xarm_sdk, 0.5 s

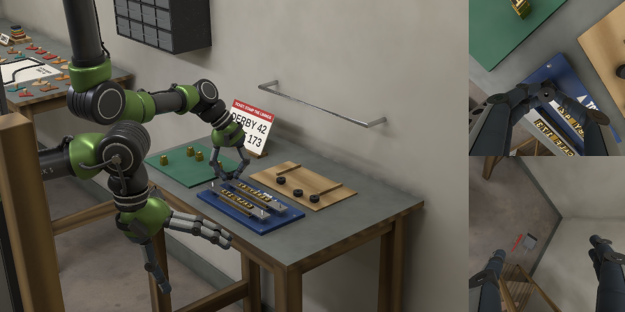R 361 -231 229, 67 -2 -74, 74 -2 67, 126, tips 0 -75 146, 12 74 147, -12 74 147. L 348 496 48, -2 0 -100, 100 -2 -2, 16, tips 0 18 145, 12 -17 146, -12 -14 145. Base. Camera 548 -1250 888, -10 91 -41, 100 9 -4
right.set_servo_cartesian([361.4, -230.8, 229.0, 137.8, 0.0, 88.2])
right.set_gripper_position(850)
right.move_thumb(0.0, -74.9, 145.6)
right.move_index(11.5, 73.7, 146.7)
right.move_middle(-11.5, 73.7, 146.7)
left.set_servo_cartesian([347.6, 496.0, 47.8, -179.0, 0.0, 89.0])
left.set_gripper_position(108)
left.move_thumb(0.0, 17.6, 144.6)
left.move_index(11.5, -17.1, 146.3)
left.move_middle(-11.5, -13.8, 145.3)
base.move(0.0, 0.0, 0.0)

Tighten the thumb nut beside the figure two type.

right.set_servo_cartesian([360.8, -230.5, 229.3, 137.8, 0.0, 88.2])
right.move_index(11.5, 73.6, 146.8)
right.move_middle(-11.5, 73.6, 146.8)
left.set_servo_cartesian([348.6, 496.6, 49.1, -179.8, -0.3, 11.1])
left.set_gripper_position(5)
left.move_thumb(0.0, 0.4, 137.7)
left.move_index(11.5, -2.8, 140.8)
left.move_middle(-11.5, -3.9, 141.3)
base.move(-0.2, -0.1, 0.0)
